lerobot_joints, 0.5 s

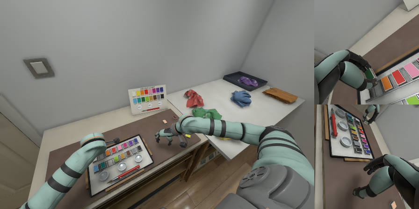R joints 16 73 -31 122 77 -54 19, 396 -272 83, 0 -1 -100, 76 65 0, 48, tips 13 9 105, 18 69 106, 3 70 106. L joints 46 14 -45 92 39 -107 103, 524 22 78, 6 -6 -100, -98 -20 -4, 27, tips 13 -20 104, 18 -59 105, 3 -60 105. Torso joints 285. Base. Camera 113 -46 626, 67 -41 -62, -49 -87 4
{"right_j1.pos": 16.0, "right_j2.pos": 72.9, "right_j3.pos": -30.5, "right_j4.pos": 121.6, "right_j5.pos": 76.6, "right_j6.pos": -53.9, "right_j7.pos": 18.9, "right_grip.pos": 60, "right_thumb_x.pos": 12.7, "right_thumb_y.pos": 8.6, "right_thumb_z.pos": 104.9, "right_index_x.pos": 18.1, "right_index_y.pos": 69.5, "right_index_z.pos": 105.8, "right_middle_x.pos": 2.9, "right_middle_y.pos": 69.6, "right_middle_z.pos": 105.7, "left_j1.pos": 45.7, "left_j2.pos": 14.5, "left_j3.pos": -45.3, "left_j4.pos": 91.7, "left_j5.pos": 38.7, "left_j6.pos": -107.4, "left_j7.pos": 102.7, "left_grip.pos": 33, "left_thumb_x.pos": 12.9, "left_thumb_y.pos": -19.8, "left_thumb_z.pos": 104.1, "left_index_x.pos": 18.0, "left_index_y.pos": -59.1, "left_index_z.pos": 105.4, "left_middle_x.pos": 3.3, "left_middle_y.pos": -59.6, "left_middle_z.pos": 104.9, "t1.pos": 285.4, "forward.pos": 0.0, "left.pos": 0.0, "turn_left.pos": 0.0}

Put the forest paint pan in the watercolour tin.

{"right_j1.pos": 4.2, "right_j2.pos": 85.8, "right_j3.pos": -23.2, "right_j4.pos": 109.8, "right_j5.pos": 100.8, "right_j6.pos": -39.5, "right_j7.pos": -11.6, "right_grip.pos": 60, "right_thumb_x.pos": 12.9, "right_thumb_y.pos": 8.4, "right_thumb_z.pos": 104.8, "right_index_x.pos": 18.1, "right_index_y.pos": 69.9, "right_index_z.pos": 105.8, "right_middle_x.pos": 2.9, "right_middle_y.pos": 69.5, "right_middle_z.pos": 105.7, "left_j1.pos": 39.3, "left_j2.pos": 18.0, "left_j3.pos": -50.5, "left_j4.pos": 103.8, "left_j5.pos": 35.9, "left_j6.pos": -104.1, "left_j7.pos": 101.6, "left_grip.pos": 14, "left_thumb_x.pos": 13.8, "left_thumb_y.pos": -32.3, "left_thumb_z.pos": 101.6, "left_index_x.pos": 17.2, "left_index_y.pos": -49.8, "left_index_z.pos": 103.2, "left_middle_x.pos": 3.3, "left_middle_y.pos": -56.0, "left_middle_z.pos": 103.8, "t1.pos": 286.1, "forward.pos": 0.0, "left.pos": 0.0, "turn_left.pos": 0.0}
